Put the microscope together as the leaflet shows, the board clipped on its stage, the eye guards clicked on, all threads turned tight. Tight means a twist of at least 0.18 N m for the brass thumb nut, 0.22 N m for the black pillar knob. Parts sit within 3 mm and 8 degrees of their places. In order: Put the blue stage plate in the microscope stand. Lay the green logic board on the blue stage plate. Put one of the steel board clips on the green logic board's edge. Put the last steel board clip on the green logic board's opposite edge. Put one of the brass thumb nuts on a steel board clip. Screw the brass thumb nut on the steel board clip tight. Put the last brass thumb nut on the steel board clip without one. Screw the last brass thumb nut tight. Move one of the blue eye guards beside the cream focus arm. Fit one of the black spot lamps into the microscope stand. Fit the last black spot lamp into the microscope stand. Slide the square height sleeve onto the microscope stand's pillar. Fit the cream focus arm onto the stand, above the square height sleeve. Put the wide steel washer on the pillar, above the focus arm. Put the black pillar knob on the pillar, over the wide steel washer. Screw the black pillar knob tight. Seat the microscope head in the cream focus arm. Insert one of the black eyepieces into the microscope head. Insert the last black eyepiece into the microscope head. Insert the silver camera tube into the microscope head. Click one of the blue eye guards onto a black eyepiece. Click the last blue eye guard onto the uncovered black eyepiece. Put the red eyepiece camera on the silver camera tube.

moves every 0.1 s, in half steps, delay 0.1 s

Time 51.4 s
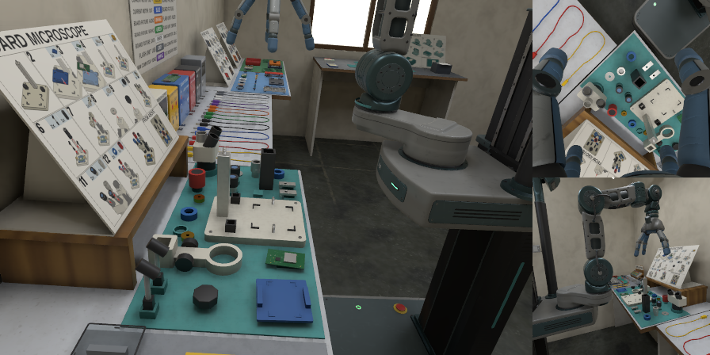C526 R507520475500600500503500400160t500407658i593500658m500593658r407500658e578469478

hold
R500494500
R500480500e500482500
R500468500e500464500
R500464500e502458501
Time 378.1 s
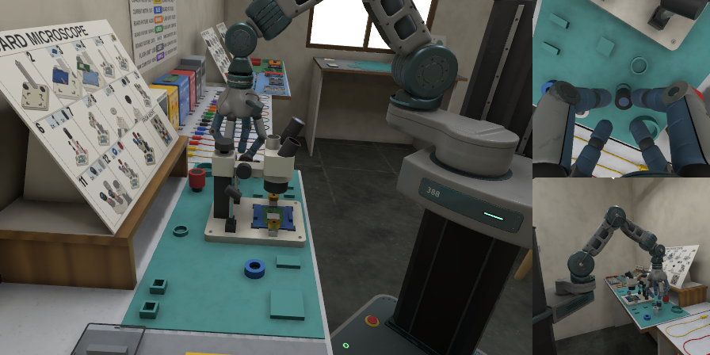C526 R490587459501600500404501527040t500470657i529500657m500530657r471500658e548479459

R498516499
hold
R498500499
hold
R500502500
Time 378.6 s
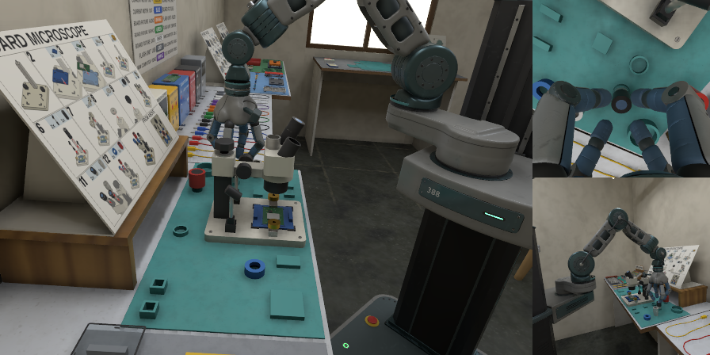C526 R490589459500600500404500527040t500470657i529500657m500530657r471500658e547480459

R500516500
R500532500
R500538500
R500532500
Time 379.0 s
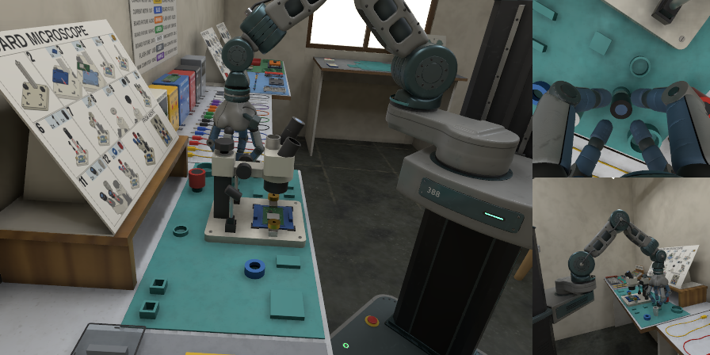C526 R490594459500600500404500527040t500470657i529500657m500530657r471500658e545482459

R501518498
R501506498
hold
hold
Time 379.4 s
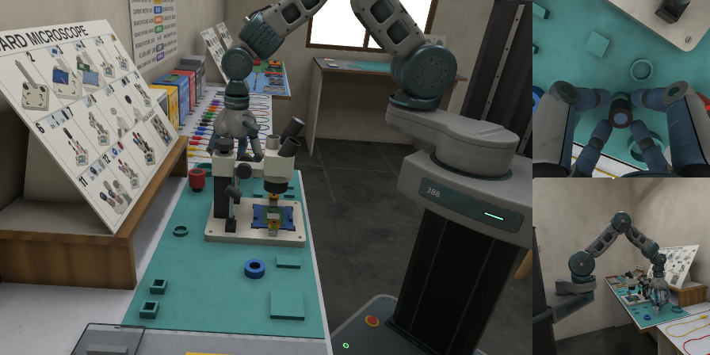C526 R490597459500600500404500527040t500470657i529500657m500530657r471500658e543483458

Rt500504500i496500500m500496500r505500500
hold
Rt500504500i496500500m500496500r505500500
Rt500504500i496500500m500495500r505500500
Rt500504500i496500500r505500500
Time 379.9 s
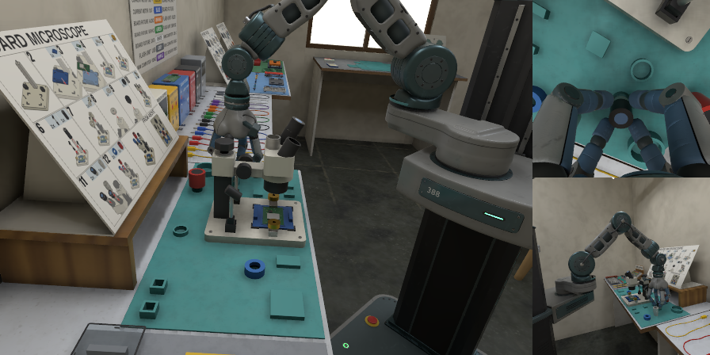C526 R490597459500600500404500527031t500475657i525500657m500525657r476500658e544483458

Rt500504500i496500500m500495500r506500500
Rt500504500i496500500m500495500r501500499
Rt500502499i496500498m500496498r505500497
Rt500506497i489500495m500490495r512500494
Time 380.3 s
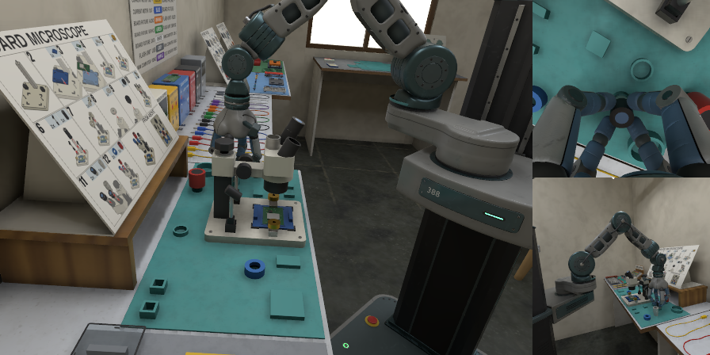C526 R490597459500600500404500527025t500478658i523500658m500522658r478500658e544483458

Rt500509495i485500492m500485492r518500492
R500498500t500507496i488500494m500488494r514500494
R500488500
R500476500t500506497r513500494
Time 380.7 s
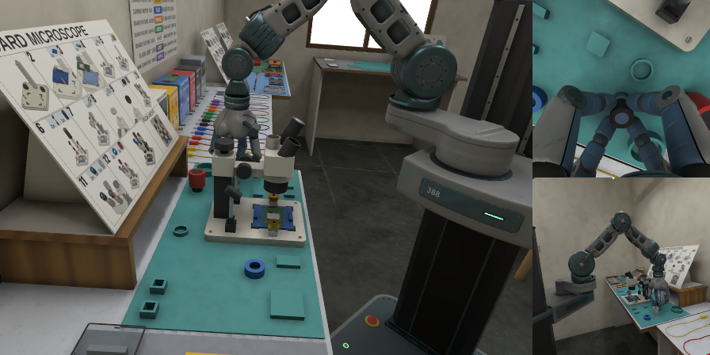C526 R490596459500600500404500527024t500479656i522500657m500521657r479500657e544483458

R500462500
R500446500500498500500
R500424500501492503500
R500408500500486507500t500507497i488500494m500488494
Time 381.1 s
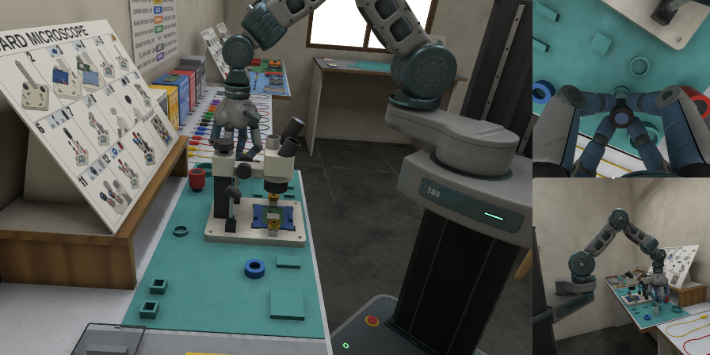C526 R490587459499600500403499526024t500479656i522500657m500521657r479500657e549477458

R502398501501482510500e562464504
R503396499501480510500t500508496i486500493m500486493r515500492e564468505
R506396494501480510500t500509496i484500492m500484492r517500491
R511398485503478511500t500510496i483500492m500483492r518500491
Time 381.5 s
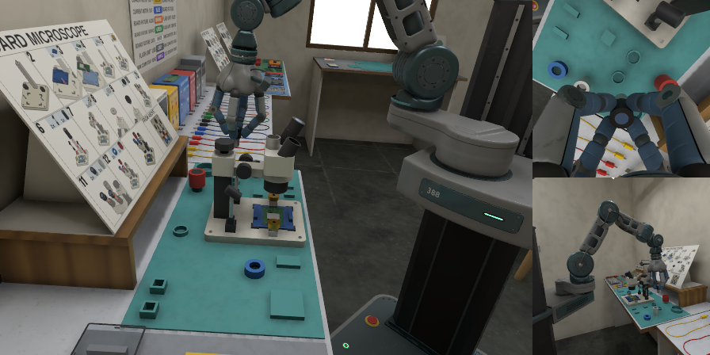C526 R490565459492600500401492513023t500479656i522500656m500521657r480500657e563470459

R522404474503478511500
R533412459503478511500
R545430443505476512500
R555448430505476512500
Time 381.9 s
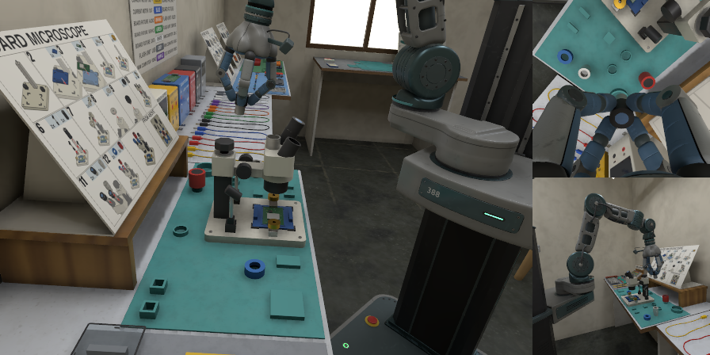C526 R495545453482598501402482496023t500479656i522500657m500521657r480500657e579463457

R562464422505476512500
R564476419505476512500
R565482417506478513500
R566484418507478511500
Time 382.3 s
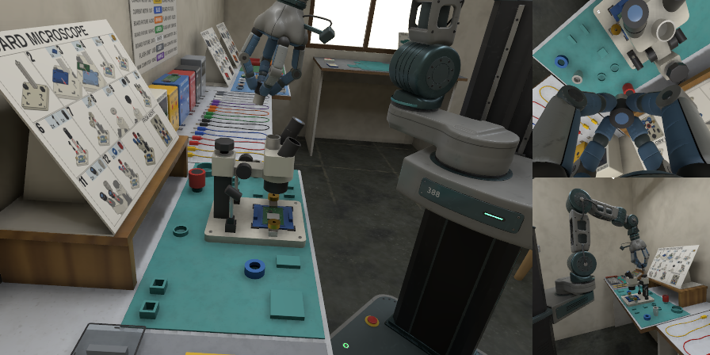C526 R510538434471596501407472476023t500479656i522500656m500521657r480500657e595462459

R566484416507478511500
R563488416507478511500e502504529
R558498416507480509500
R555510418507482509500t500508497i486500494m500486493r515500493
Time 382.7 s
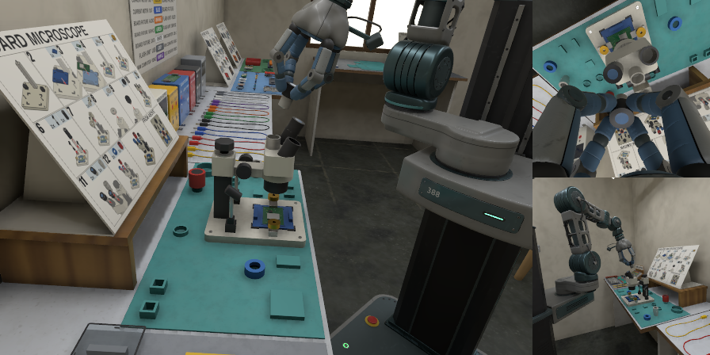C526 R523535416462593501415466460023t500479656i522500656m500521657r480500657e596463465

R529532434507484509500t500506497i489500495m500489494r512500494
R507548456506488506500t500507497i487500494m500487494r514500494
R496544479503492502500i488500494m500488494r513500494
R491532492t500508496i486500493m500486493r515500493
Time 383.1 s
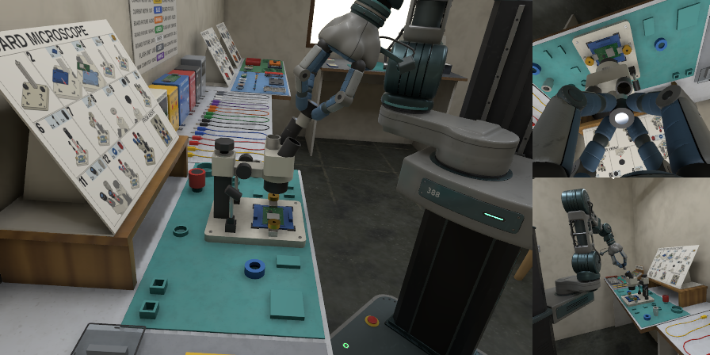C526 R527543406458591501420464452024t500479656i522500657m500521657r479500657e590462461

R493516500t500509496i484500493m500484492r517500492
Rt500510495i483500492m500483491r518500491
Rt500508497i486500494m500486493r515500493
Rt500506498i489499495m500489495r512499495
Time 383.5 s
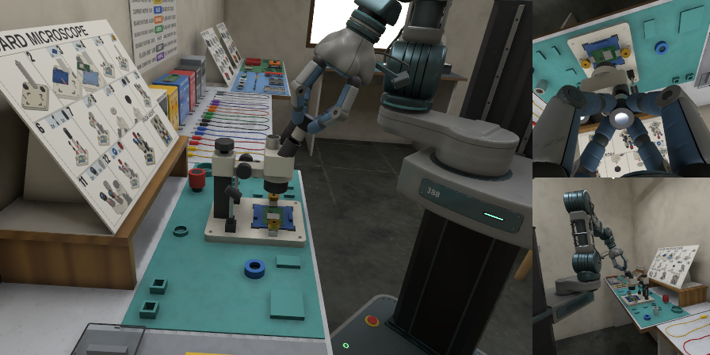C526 R525546406458591501421464451023t500479656i522500657m500521657r480500657e589462460

R500500500
R499504502499498502500
R496508502498498503500
R497508501
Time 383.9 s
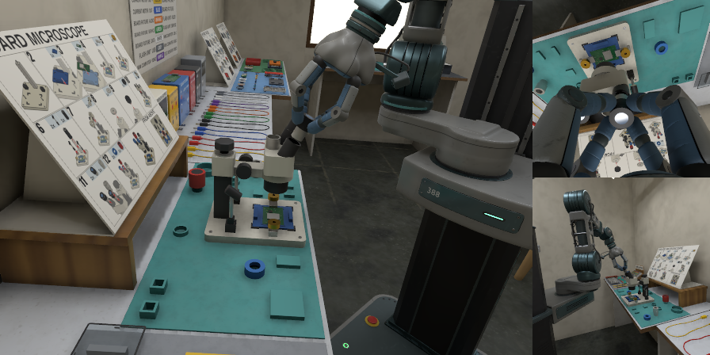C526 R525546406457590500422462451024t500479657i522500657m500521657r479500657e590462460

R497508501
R496506500
R496506500
hold
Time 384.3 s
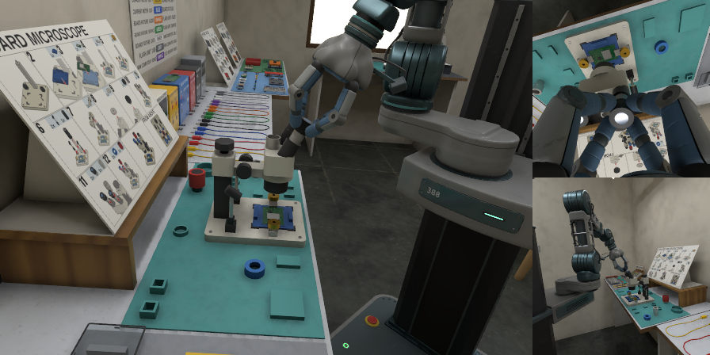C526 R524548406457590500422462451024t500479657i522500657m500521657r479500657e590462459

hold
hold
R496510500
R491520499
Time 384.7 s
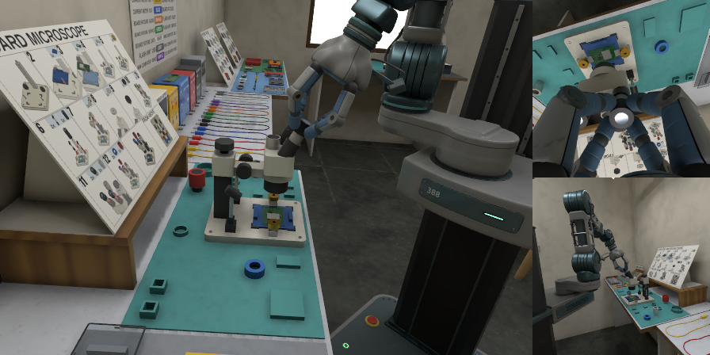C526 R524548406457590499422462451024t500479657i522500657m500521657r479500657e589462459

R491522499
R493516500
R496510500
hold
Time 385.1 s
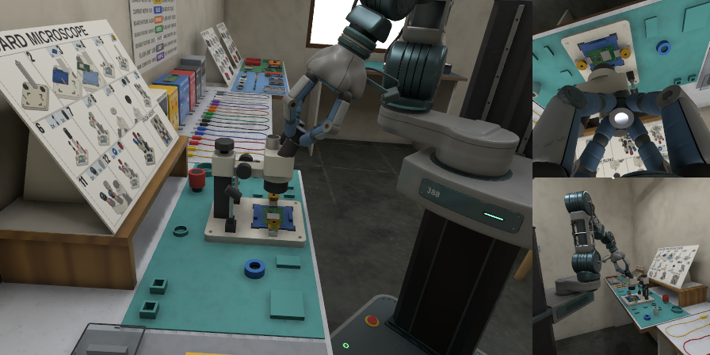C526 R522552406457590500422462451024t500479657i522500657m500521657r479500657e588462456

Rt500507496i488499494m500488494r514499493
Rt500508496i486499494m500486494r516499493
Rt500507497i489499495m500489495r512499494
Rt500502499i496500498m500496498r504500498
Rt500499500i501500500m500501500r499500500
Rt500497500i503500500m500503500r497500500
Rt500495500i505500500m500505500r495500500
Rt500492501i508500500m500507500r491500500
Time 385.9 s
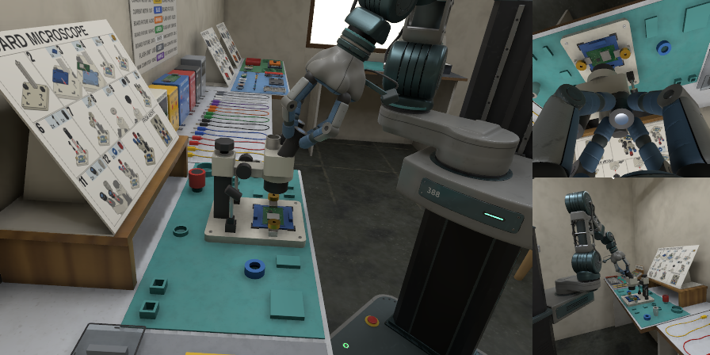C526 R522553406457590500422462451032t500474656i526500657m500526657r475500657e588462456

Rt500494501i505500501r493500500
Rt500497501r496500500
hold
hold
R502496501
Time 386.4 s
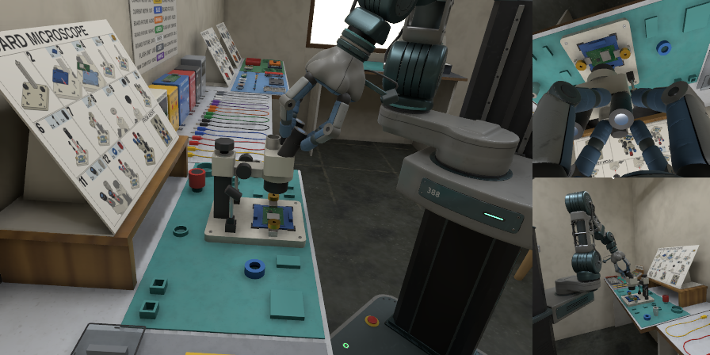C526 R522553406457590500422462451041t500470658i530500658m500530657r470500658e588462456

R509480501
R519462504
R529448522498504496500
R532444544498508492500
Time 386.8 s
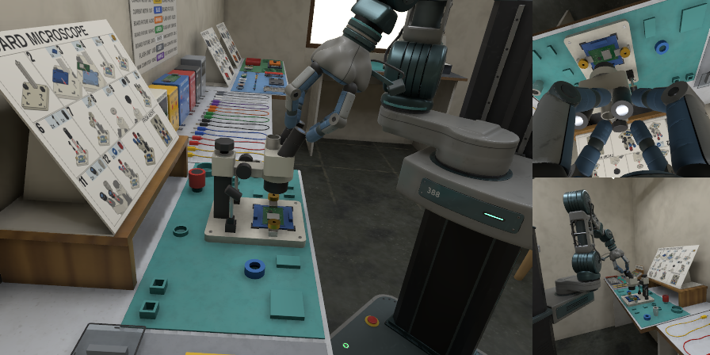C526 R526546408457590499421462452041t500470658i530500658m500530657r470500658e591462463

R523468576495512488500
R510500598496516486500
R495522608495518485500
R485528605495516485500
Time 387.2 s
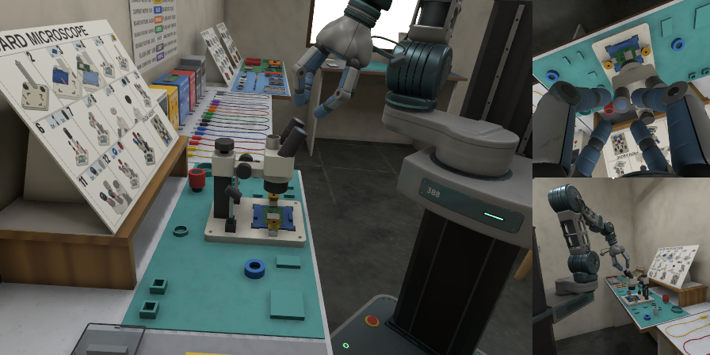C526 R529544427466594500413468461041t500470658i530500658m500530657r470500658e604464470

R472530604495516485500
R460530600496518484500
R449530595496518484500
R439528592496518486500
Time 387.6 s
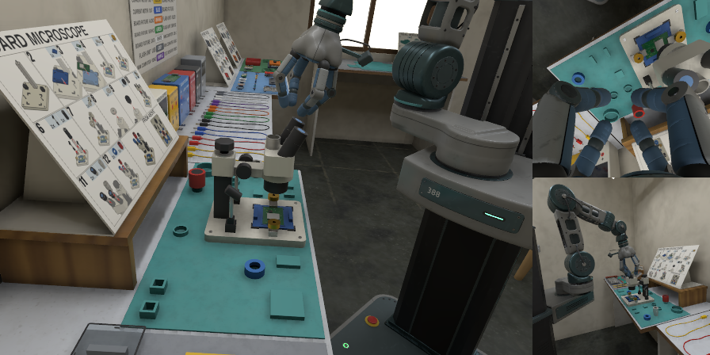C526 R521550448477597500406478474041t500470658i530500658m500530657r470500658e602462461

R437534588496518486500e409502498
R438544582499520486500e400512509
R445562570499518486500
R452578555500518488500
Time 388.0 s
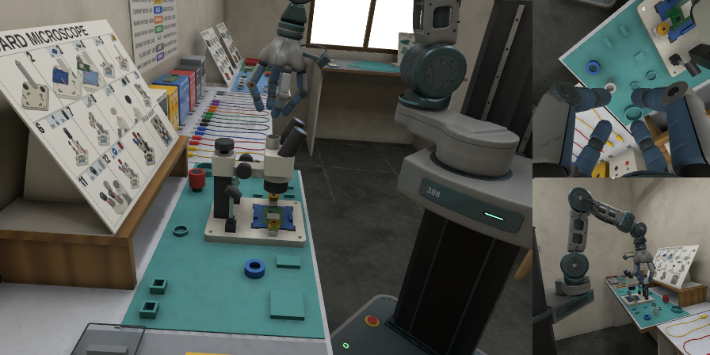C526 R509560465489599499402489487041t500470658i530500658m500530657r470500658e581464462

R466592538500518488500
R480600523500516488500
R489594507502514489500
R494582499502510492500
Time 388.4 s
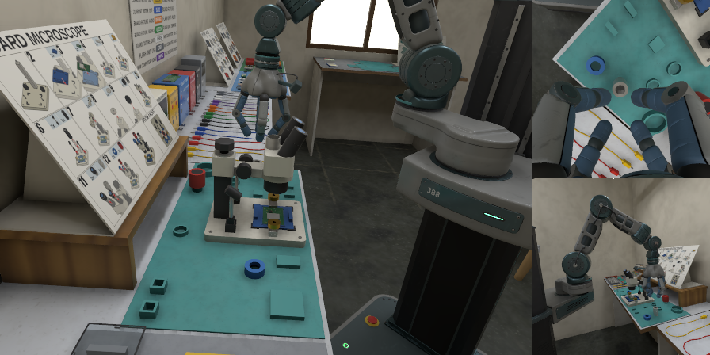C526 R504580471499600499400499498041t500470658i530500658m500530657r470500658e562471465

R498560496502506497500
R501540498
R503520499
hold
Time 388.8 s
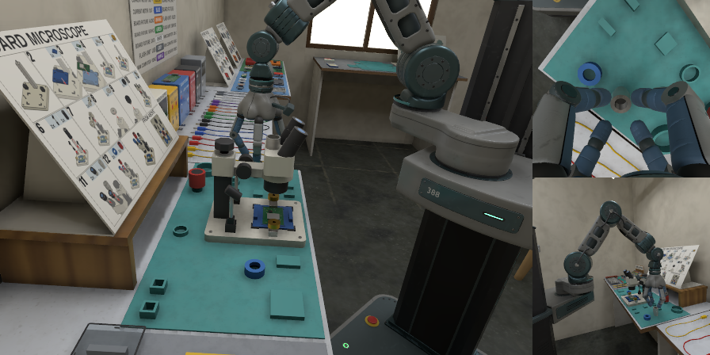C526 R504590471500600500400500501041t500470658i530500658m500530657r470500658e556475465

hold
hold
R497516501
R497534501
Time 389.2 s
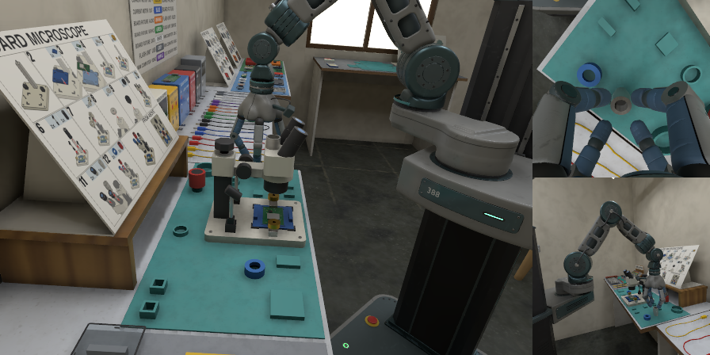C526 R504592471500600500400500501041t500470658i530500658m500530657r470500658e555476465

R500540500
R501534498e488520505
R500518500
hold
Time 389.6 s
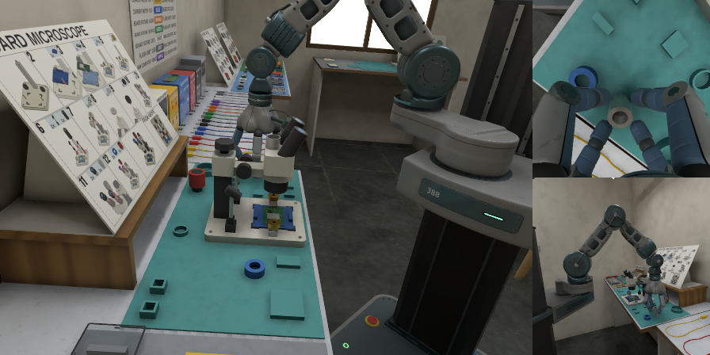C526 R504598471500600500400500501041t500470658i530500658m500530657r470500658e552479465

R500500500
hold
Rt500506500i495500500m500496501r505500500
hold
Rt500506500i495500500m500495500r505500500
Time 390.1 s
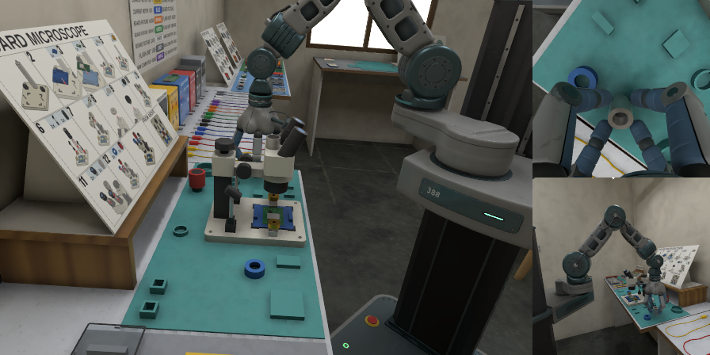C526 R504598471500600500400500501034t500474658i527500658m500528658r473500658e552479465

Rt500506500i495500500m500494500r505500500
Rt500506500i495500500m500494500r505500500
Rt500506500i495500500m500495500r505500500
Rt500502499i498500499m500498499r502500499
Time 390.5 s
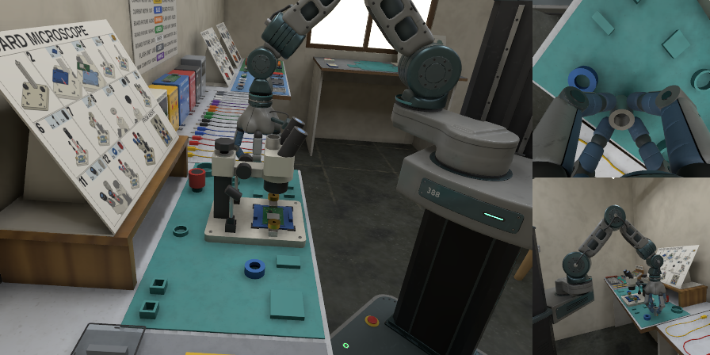C526 R504597471500600500400500501026t500479659i522500658m500524658r477500658e552479465

Rt500506497i493500497m500492496r507500497
Rt500509495i487500494m500486493r513500494
Rt500512494i484500492m500483492r516500492
R500498500
R500488500
R501472498t500510495
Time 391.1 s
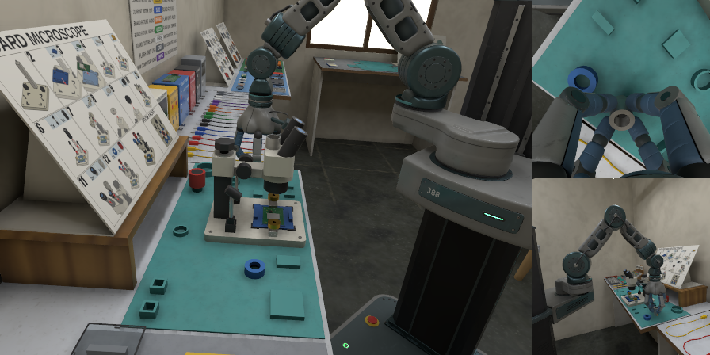C526 R504597471500600500400500501024t500480657i521500657m500523658r478500657e553479465

R503454488
R503438474
R504426454
R506420439
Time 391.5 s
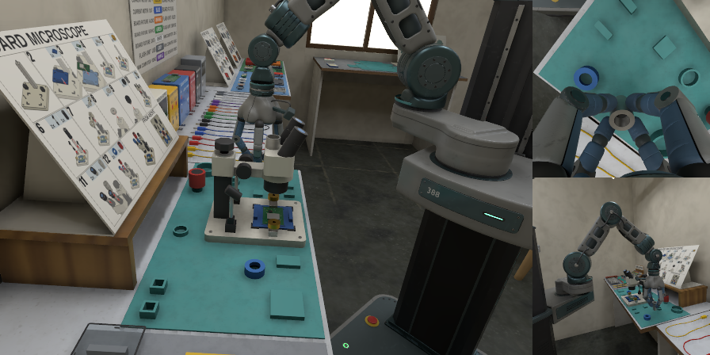C526 R504584466500600500400500501024t500480657i521500657m500523658r478500657e560473462

R509420429
R509422424
R510424423
R509424422
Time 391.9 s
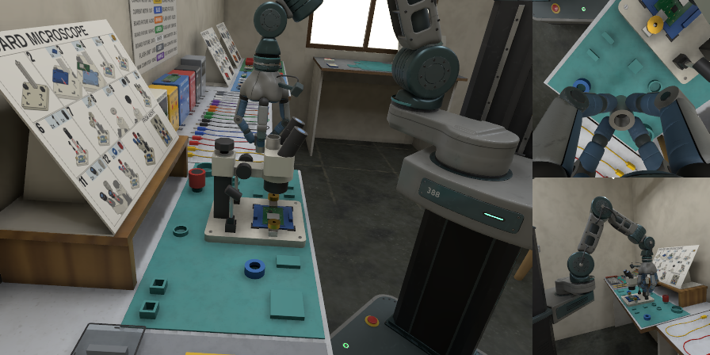C526 R506570452499600500400499501024t500480657i521500657m500523658r478500657e569466456

R508424423
R508426423
R510426423
R509426422500500500500
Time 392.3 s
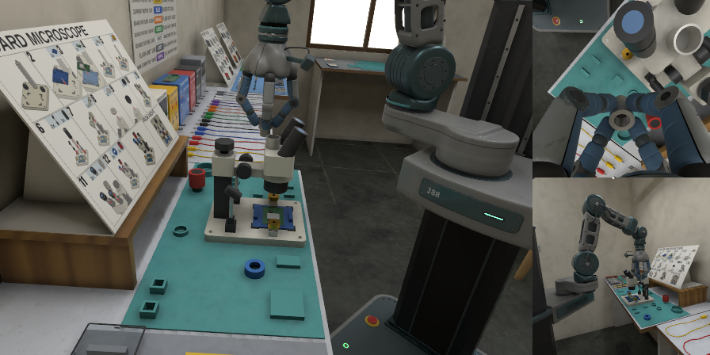C526 R508553436500600500400500501024t500480657i521500657m500523658r478500657e575463451

R510430420
R509442417
R507478428
R505516447
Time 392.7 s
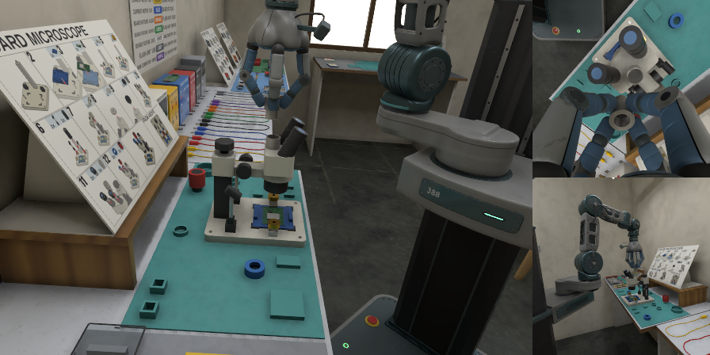C526 R510540419499600500400499501024t500480657i521500657m500523658r478500657e575462447

R503534471
R502532489
R501518498
hold
